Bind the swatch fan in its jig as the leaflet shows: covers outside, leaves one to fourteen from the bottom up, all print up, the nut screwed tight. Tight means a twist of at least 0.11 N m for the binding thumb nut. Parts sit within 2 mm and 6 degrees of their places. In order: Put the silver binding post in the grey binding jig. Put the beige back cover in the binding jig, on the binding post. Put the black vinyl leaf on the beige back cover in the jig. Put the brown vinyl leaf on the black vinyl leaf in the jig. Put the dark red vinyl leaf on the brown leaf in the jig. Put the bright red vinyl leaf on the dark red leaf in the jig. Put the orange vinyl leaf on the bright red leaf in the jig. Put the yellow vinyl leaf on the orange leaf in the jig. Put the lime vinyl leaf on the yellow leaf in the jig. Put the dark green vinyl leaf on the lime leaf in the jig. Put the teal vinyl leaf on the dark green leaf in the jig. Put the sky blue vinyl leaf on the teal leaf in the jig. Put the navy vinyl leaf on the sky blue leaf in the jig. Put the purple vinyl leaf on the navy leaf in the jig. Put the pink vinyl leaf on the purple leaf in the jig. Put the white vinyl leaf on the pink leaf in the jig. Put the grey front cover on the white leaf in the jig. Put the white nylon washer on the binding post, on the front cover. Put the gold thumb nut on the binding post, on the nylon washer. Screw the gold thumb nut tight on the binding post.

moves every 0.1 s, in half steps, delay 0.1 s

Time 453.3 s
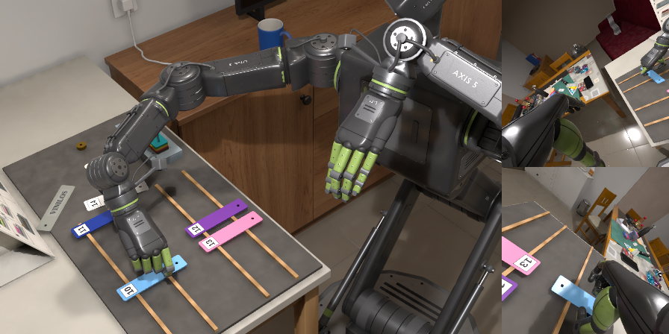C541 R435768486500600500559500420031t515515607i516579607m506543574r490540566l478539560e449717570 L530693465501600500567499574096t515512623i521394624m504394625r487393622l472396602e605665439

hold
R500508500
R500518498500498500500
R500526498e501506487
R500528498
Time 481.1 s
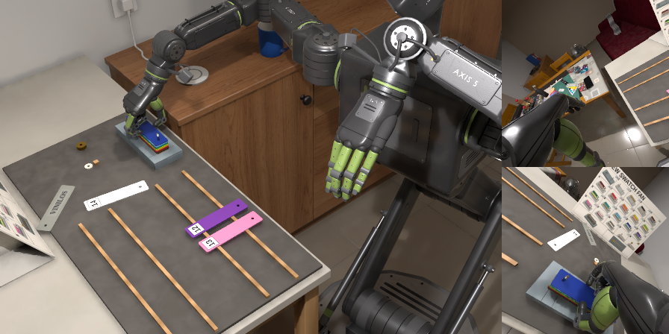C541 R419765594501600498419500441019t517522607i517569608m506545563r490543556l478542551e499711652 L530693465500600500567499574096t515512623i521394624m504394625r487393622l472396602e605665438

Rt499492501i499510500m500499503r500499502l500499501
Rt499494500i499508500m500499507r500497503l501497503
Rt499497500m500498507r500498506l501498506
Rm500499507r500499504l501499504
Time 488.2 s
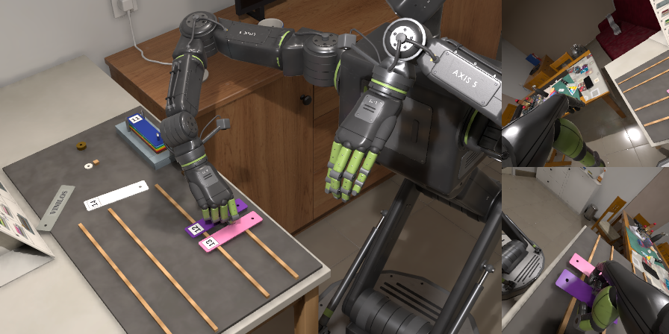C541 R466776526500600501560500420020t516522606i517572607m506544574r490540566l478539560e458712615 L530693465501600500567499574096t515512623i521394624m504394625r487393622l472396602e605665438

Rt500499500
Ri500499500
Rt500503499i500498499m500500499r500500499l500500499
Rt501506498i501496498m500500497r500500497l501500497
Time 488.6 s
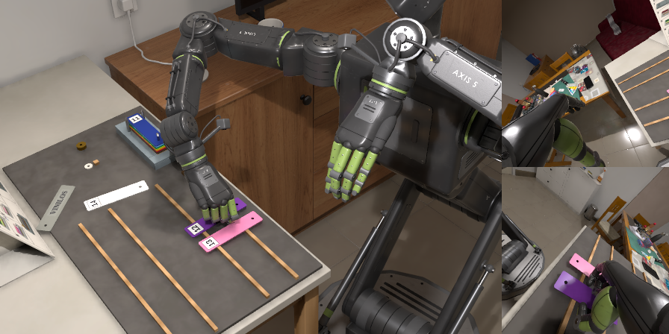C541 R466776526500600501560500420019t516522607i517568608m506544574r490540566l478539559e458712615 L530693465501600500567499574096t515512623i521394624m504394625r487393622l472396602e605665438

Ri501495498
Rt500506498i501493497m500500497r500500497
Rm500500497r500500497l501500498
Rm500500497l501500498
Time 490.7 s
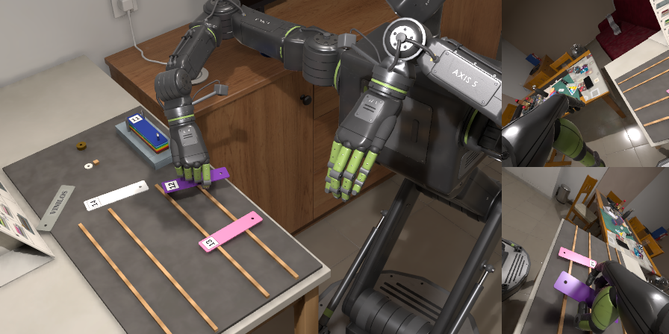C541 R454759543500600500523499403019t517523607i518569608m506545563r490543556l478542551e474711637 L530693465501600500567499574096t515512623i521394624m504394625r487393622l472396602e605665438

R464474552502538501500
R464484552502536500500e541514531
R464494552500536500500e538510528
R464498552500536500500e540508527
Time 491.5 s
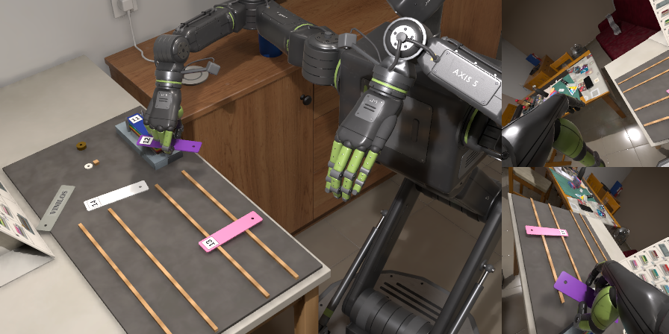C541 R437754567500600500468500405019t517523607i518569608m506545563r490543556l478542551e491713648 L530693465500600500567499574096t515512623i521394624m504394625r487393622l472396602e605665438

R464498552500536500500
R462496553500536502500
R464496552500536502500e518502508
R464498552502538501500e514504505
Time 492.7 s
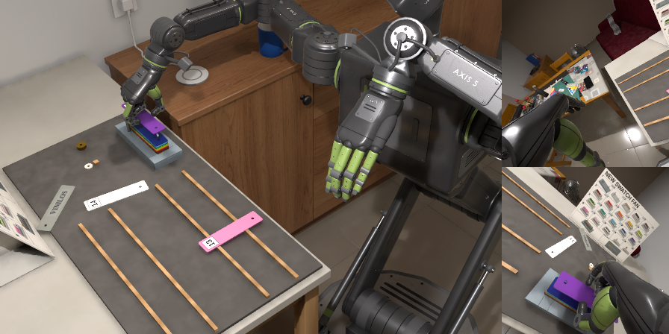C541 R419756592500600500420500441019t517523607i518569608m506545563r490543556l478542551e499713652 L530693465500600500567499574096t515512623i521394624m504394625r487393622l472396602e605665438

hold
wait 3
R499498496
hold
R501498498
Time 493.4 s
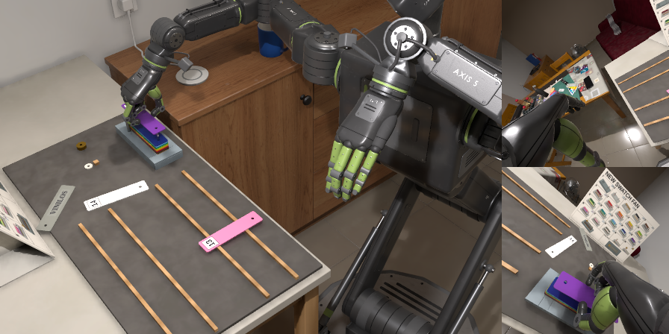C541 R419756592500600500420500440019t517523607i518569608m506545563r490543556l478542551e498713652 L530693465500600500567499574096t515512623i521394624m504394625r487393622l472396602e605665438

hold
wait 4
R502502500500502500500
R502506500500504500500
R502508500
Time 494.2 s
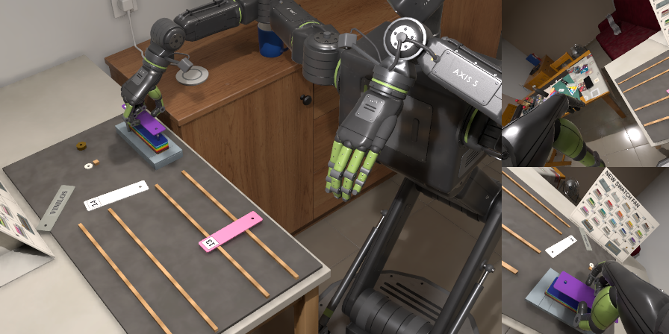C541 R419757592500600500419500441019t517523607i518569608m506545563r490543556l478542551e499712652 L530693465500600500567499574096t515512623i521394624m504394625r487393622l472396602e605665438

R502508500
R501506498
R501504498
hold
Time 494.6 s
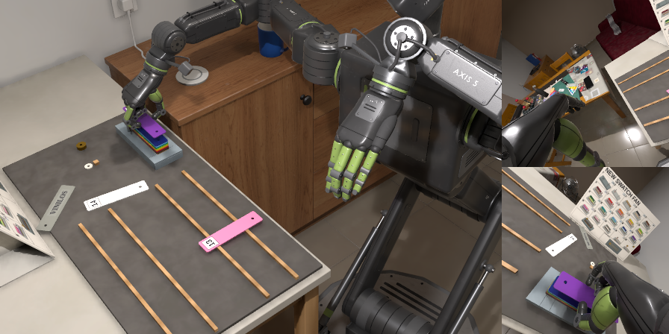C541 R419759592500600500419500442019t517523607i518569608m506545563r490543556l478542551e499712652 L530693465500600500567499574096t515512623i521394624m504394625r487393622l472396602e605665438

hold
Rt501506498i500492497
hold
hold
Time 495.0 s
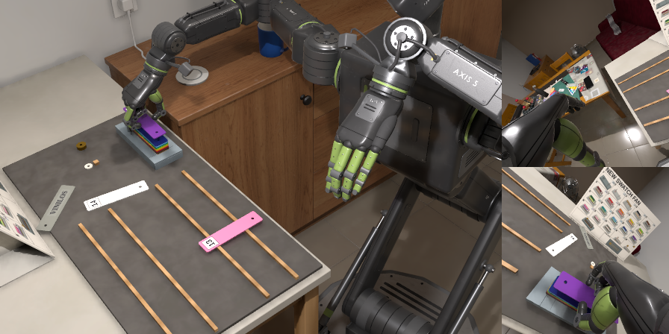C541 R419759592500600500419500442019t517523607i517569608m506545563r490543556l478542551e499712652 L530693465500600500567499574096t515512623i521394624m504394625r487393622l472396602e605665438

hold
hold
hold
R504498501
hold
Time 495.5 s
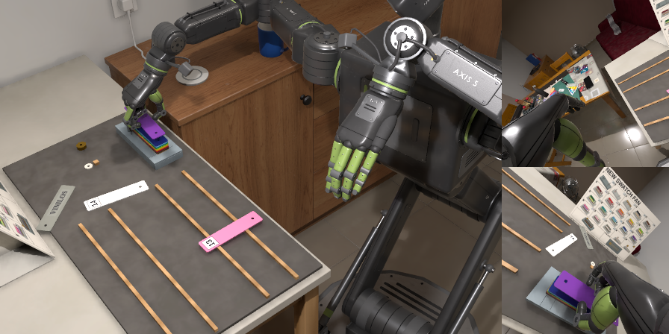C541 R420759592500600500419500442019t518523607i517569608m506545563r490543556l478542551e499712652 L530693465500600500567499574096t515512623i521394624m504394625r487393622l472396602e605665438

R504496501
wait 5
R501498498
hold
hold
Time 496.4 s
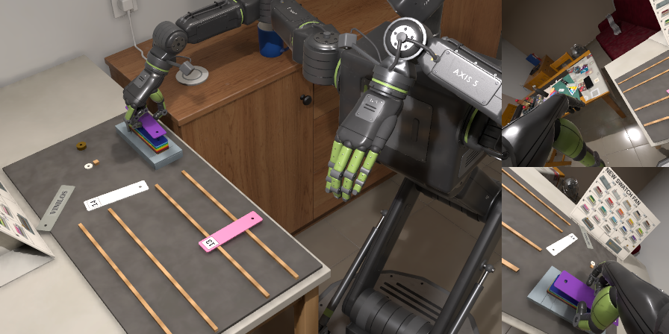C541 R420759593500600500419500442019t518523607i517569608m506545563r490543556l478542551e499712652 L530693465500600500567499574096t515512623i521394624m504394625r487393622l472396602e605665438

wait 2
R501502498
R501506498
R503510497t499506498
R503510497
R502506500
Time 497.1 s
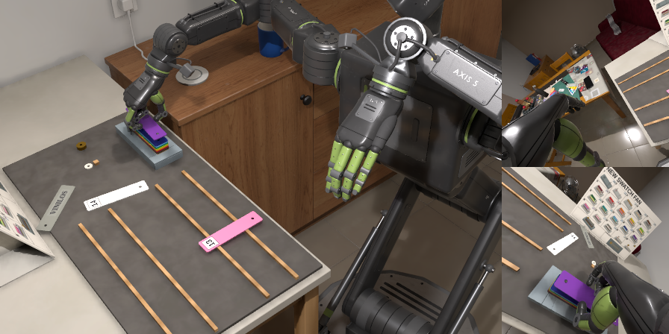C541 R420761592500600500419500442019t517523607i517569608m506545563r490543556l478542551e499712652 L530693465500600500567499574096t515512623i521394624m504394625r487393622l472396602e605665438

R500504502
R500508500502498500500
R500514498502496500500
R500518498
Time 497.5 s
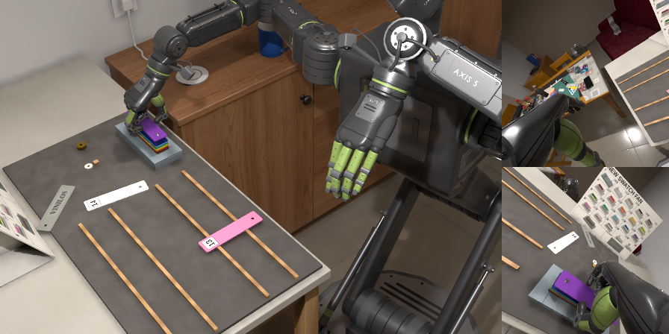C541 R420762593500600500419500441019t517523607i517569608m506545563r490543556l478542551e499712652 L530693465500600500567499574096t515512623i521394624m504394625r487393622l472396602e605665438

R500514498500498500500
hold
hold
hold
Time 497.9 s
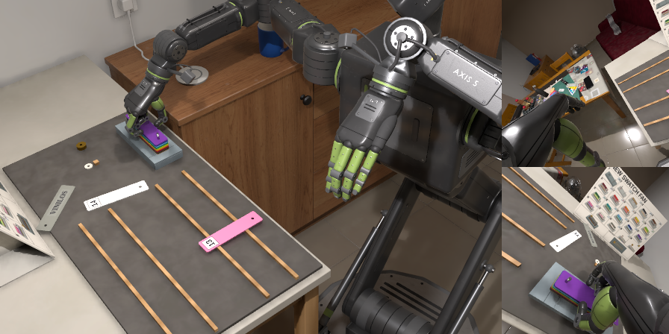C541 R420765592500600501420500440019t517523607i517569608m506545563r490543556l478542551e499712652 L530693465501600500567499574096t515512623i521394624m504394625r487393622l472396602e605665438

hold
hold
hold
hold
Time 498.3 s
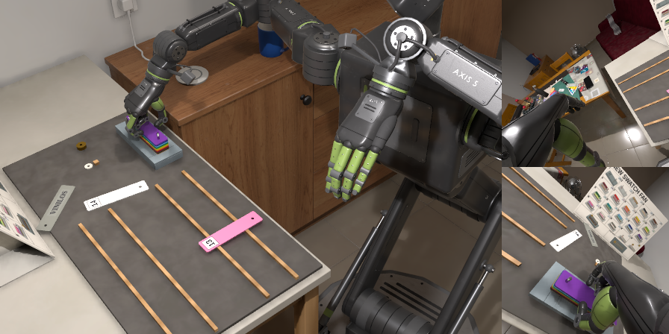C541 R420765592500600501420500440019t516523607i517569608m506545563r490543556l478542551e499712652 L530693465500600500567499574096t515512623i521394624m504394625r487393622l472396602e605665438

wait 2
Rt500503499i501496498
Rt501500500i500499500
Rt500498500i500502500
Rt499495501i499504500
Rt499491501i499510499m500499503r500499502l500499501
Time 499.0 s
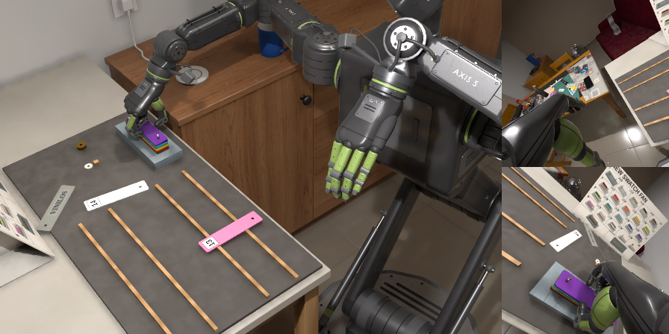C541 R420765593500600501420500440020t517522607i517570608m506545563r490543556l478542551e499712652 L530693465500600500567499574096t515512623i521394624m504394625r487393622l472396602e605665438

Rt499494500i499508499m500500506r500497503l501498505
Rm500500506r500499505l500499503
Ri500501500m500500506r500499503l501498506
Rm500499505r500501505
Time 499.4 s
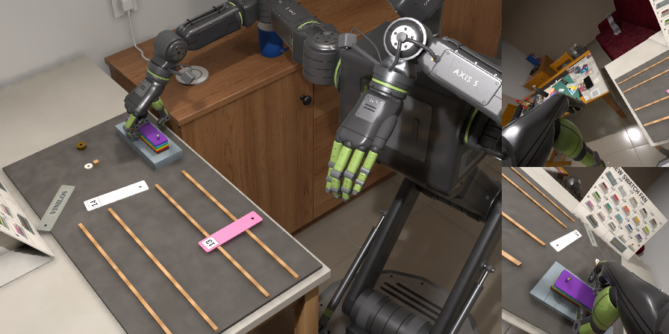C541 R420765593500600501420500440031t516515607i516579607m506544569r490541560l478540554e499712652 L530693465500600500567499574096t515512623i521394624m504394625r487393622l472396602e605665438

Rm500499504r500499505
R502498500m500500503r500499505l500500502
hold
Rl500500501
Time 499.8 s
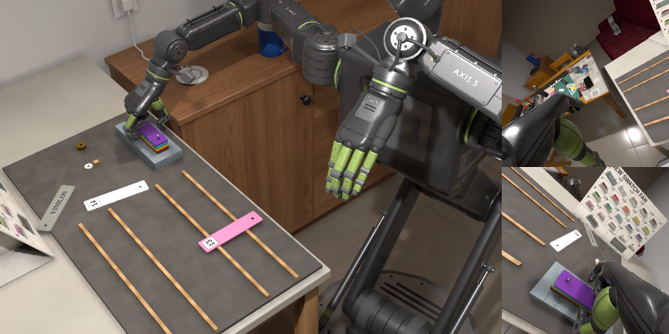C541 R420765593500600501420500440031t516515607i516578608m506543574r490540565l478539559e499712652 L530693465500600500567499574096t515512623i521394624m504394625r487393622l472396602e605665438

hold
hold
R502492500
R503486497e502506501
R509480487498494500500e500506500
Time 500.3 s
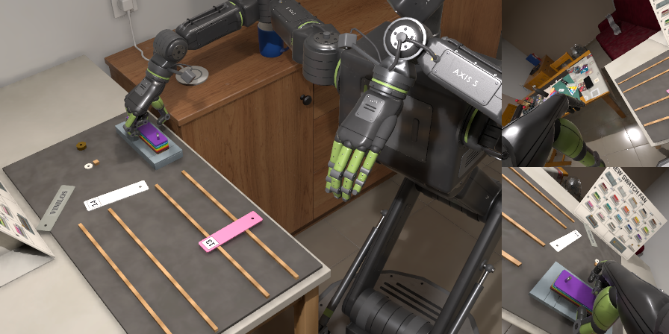C541 R420764593500600501420500440031t516515607i516578608m506544574r490540566l478539559e499713652 L530693465500600500567499574096t515512623i521394624m504394625r487393622l472396602e605665438

R517478477498488500500e498504499
R528482462500478500500e493502496
R537494449500470498500e491504496
R541502440500466498500e489502497
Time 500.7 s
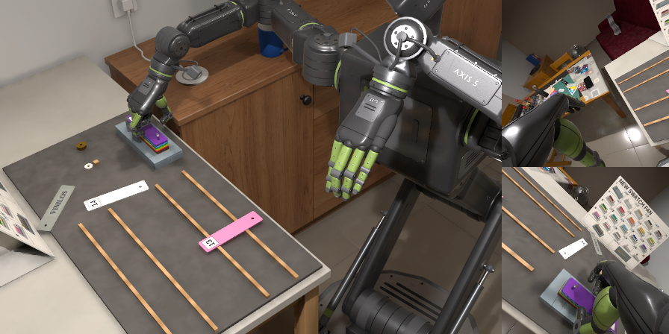C541 R426760585500600500430500428031t516515607i516578608m506544574r490540566l478539559e498713652 L530692466500600500567500574096t515512623i521394624m504394625r487393622l472396602e605665438

R544506437500464500500e484502494
R546502437500464500500e479498491
R546504439500466500500e479500491
R544504437500464500500e472502486
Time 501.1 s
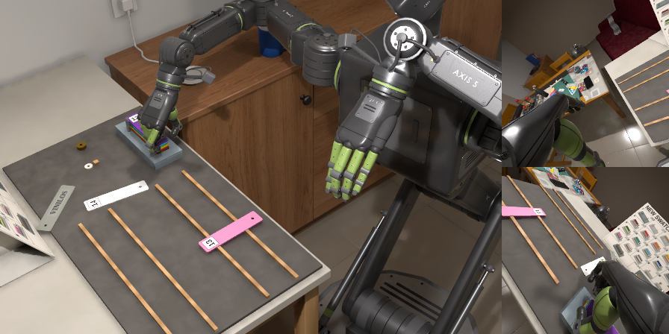C541 R435762572500600500452500412031t516515607i516578608m506544574r490540566l478539559e494713650 L530693465500600500567499574096t515512623i521394624m504394625r487393622l472396602e605666438

R544504437500464498500
R544504437500464498500
R544506437500464500500
R546504437500464500500
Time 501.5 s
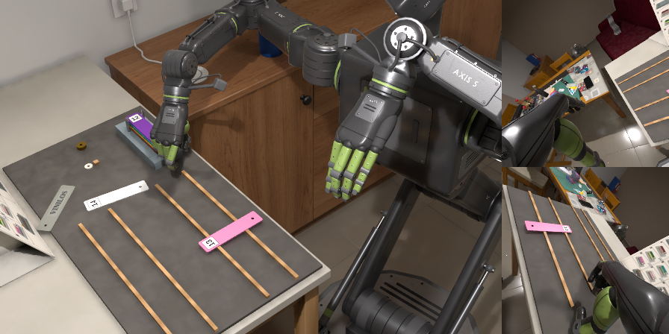C541 R444763558500600500477500403031t516515607i516578608m506544574r490540566l478539559e486713646 L530693465500600500567499574096t515512623i521394624m504394625r487393622l472396602e605666438

R546504439500464500500
R545504439500466498500
R545506439500466498500
R545506439498464500500
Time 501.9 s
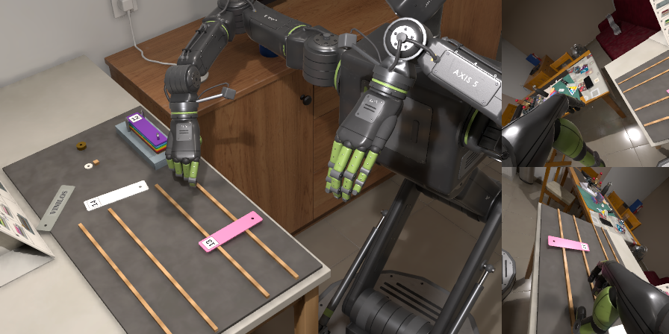C541 R454765545500600501504501400031t516515607i516578608m506544574r490540566l478539559e476712638 L530693465500600500567499574096t515512623i521394624m504394625r487393622l472396602e605666438

R546504439498464500500
R546504439500466500500
R546504437500466500500
R544504437500464498500
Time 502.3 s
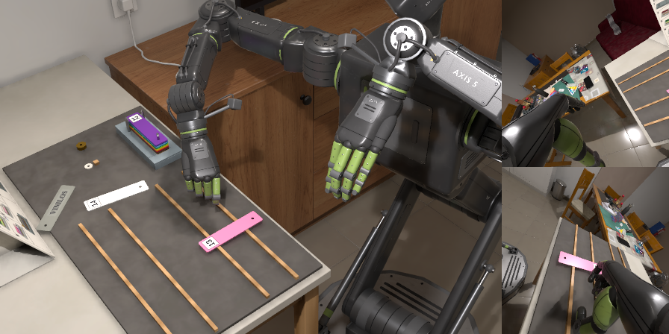C541 R463766533500600500527501404031t516515607i516578608m506544574r490540566l478539559e468711630 L530693465501600500567499574096t515512623i521394624m504394625r487393622l472396602e605666438

R545504439500464498500e453492429 Le500498500
R545504441498466500500e459490428
R540502447498470500500
R533502461500476500500
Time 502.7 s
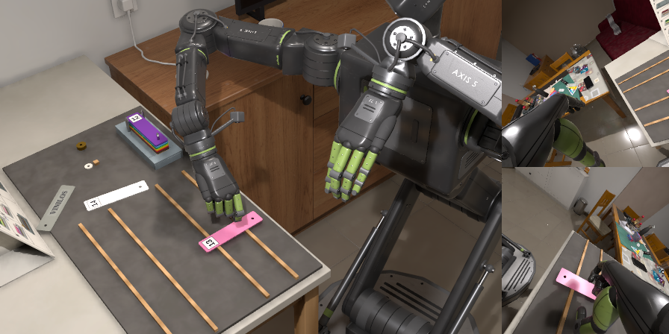C541 R472767520500600500552500414031t516515607i516578608m506544574r490540566l478539559e457710615 L530693465501600500567499574096t515512623i521394624m504394625r487393622l472396602e605665438

R520500474500484500500
R512498489
hold
R502498501
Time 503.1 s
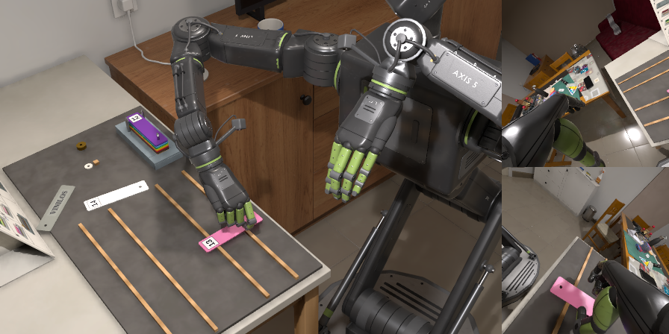C541 R475768515500600500560500420031t516515607i516578608m506544574r490540566l478539559e453710606 L530693465501600500567499574096t515512623i521394624m504394625r487393622l472396602e605665438

hold
hold
R502498500
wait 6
R502498501
hold
hold
hold
R500508502
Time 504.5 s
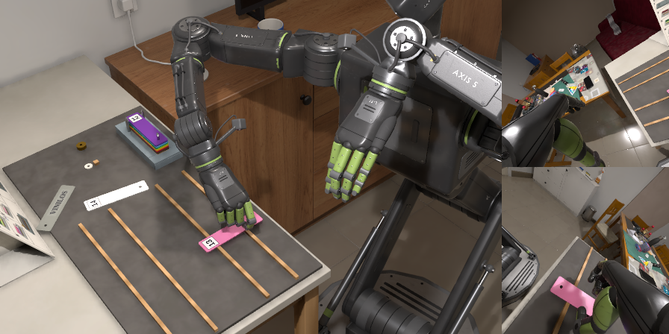C541 R475768515500600500560500420031t516515607i516578608m506544574r490540566l478539559e454710606 L530693465501600500567499574096t515512623i521394624m504394625r487393622l472396602e605665438

R499520502
R499528502
R498530500500498502500
R500522500
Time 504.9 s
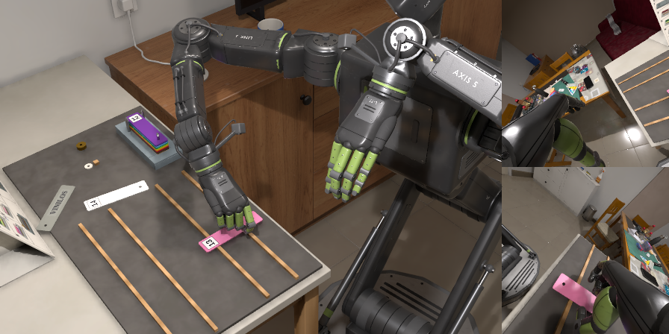C541 R474773516500600500560500420031t516515607i516578608m506544574r490540566l478539559e453711606 L530693465501600500567499574096t515512623i521394624m504394625r487393622l472396602e605665438

R502512500
R502504501
R502500501
hold
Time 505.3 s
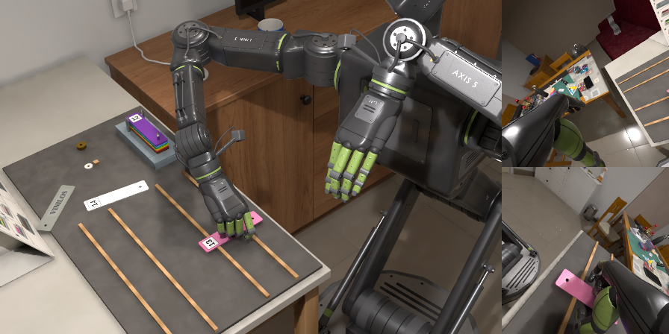C541 R474776516500600500560501420031t516515607i516578608m506544574r490540566l478539559e453712605 L530693465501600500567499574096t515512623i521394624m504394625r487393622l472396602e605665438

hold
Rt501505499i501495500
hold
Ri501495500
Rt500504500i500495500
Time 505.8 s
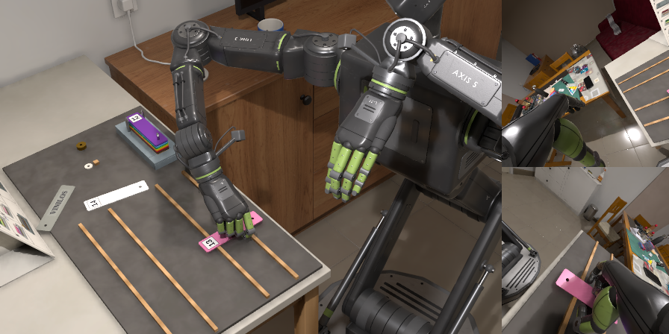C541 R474776516500600500560501420024t516520606i517574608m506544574r490540566l478539559e453712605 L530693465501600500567499574096t515512623i521394624m504394625r487393622l472396602e605665438

Rt500503500i500495500
Ri500495500
Rt501502500i501495500
Rt500497500i500499500
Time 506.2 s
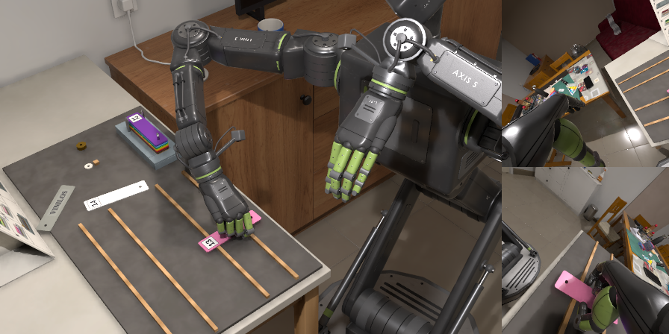C541 R474776515500600500560501420019t516522607i517569608m506544574r490540566l478539559e453712605 L530693465501600500567499574096t515512623i521394624m504394625r487393622l472396602e605665438

Rt500500499i500498499m500500499r500500499
Rt500503499i501496498m500500497r500500497l501500497
Rt500507499i501493498
Rm500500497r500500497
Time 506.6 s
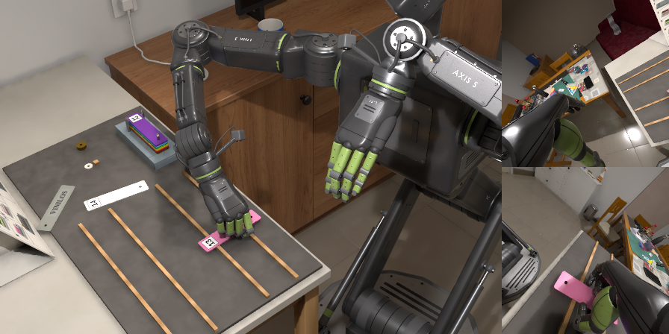C541 R474776516500600500560501420019t517522607i517568608m506544572r490540564l479539557e453712605 L530693465501600500567499574096t515512623i521394624m504394625r487393622l472396602e605665438

Rm500500497r500500497l501501497
Rm500500497r500500497
Ri501492497m500500497r500500497
Rm500500497r500500497l500500498
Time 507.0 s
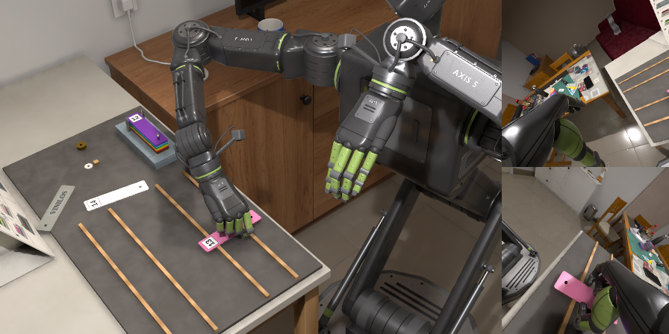C541 R474776516500600500560501420019t516522607i517568608m506544568r490540561l479540554e453712605 L530693465501600500567499574096t515512623i521394624m504394625r487393622l472396602e605665438

hold
Ri501493497m500500497r500501497l500500498
hold
hold
R502494500m500501498r499501499l500501499
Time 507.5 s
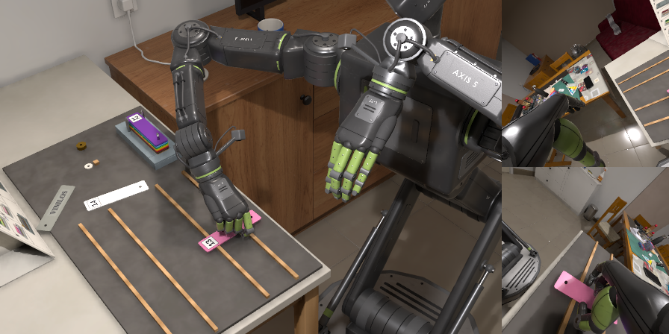C541 R474776516500600500560501420019t516522607i517568608m506544564r490541557l479540552e453712605 L530693465501600500567499574096t515512623i521394624m504394625r487393622l472396602e605665438

R502486501498502499500
R496472509498506499500
R486462520500512500500t500505497i501492497r500502499l500501499
R476456537500522500500
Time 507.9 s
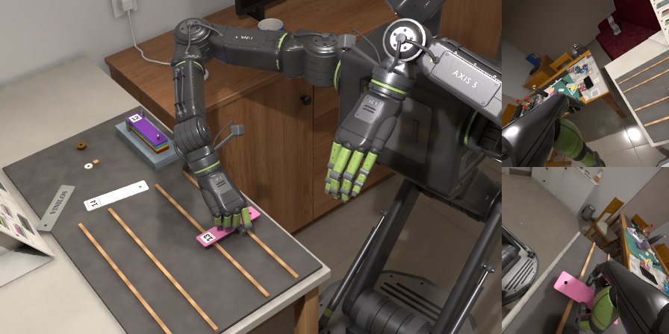C541 R473771518500600500557500418019t517522607i517568608m506545563r490542556l478541551e455711610 L530693465501600501567499574096t515512623i521394624m504394625r487393622l472396602e605665438

R465456550500530500500
R459458560500534500500
R458458562500536500500
R458460562502538500500
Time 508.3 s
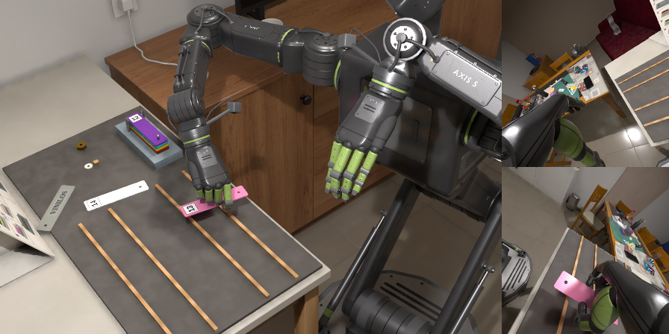C541 R465763528500600499538499407019t517522607i517568608m506545563r490543556l478542550e461710621 L530693465501600500567499574096t515512623i521394624m504394625r487393622l472396602e605665438

R457460560502538501500
R458466562500536502500
R458474562500536500500e551514547
R457484560500536500500e550518543
